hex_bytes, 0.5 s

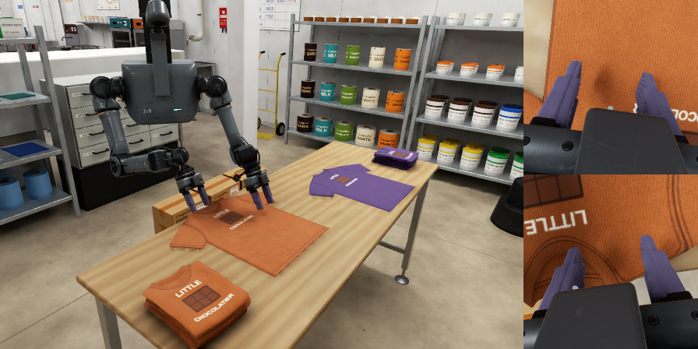R -229 681 1239, 39 87 -30, -61 0 -80, 59. L 30 676 1259, 37 89 -27, -60 0 -80, 58. Base. Camera 730, 1 40 92, 100 -2 0

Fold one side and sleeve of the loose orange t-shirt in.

7E44F17F08008008005F3D09826A897FF8B680061F800800800
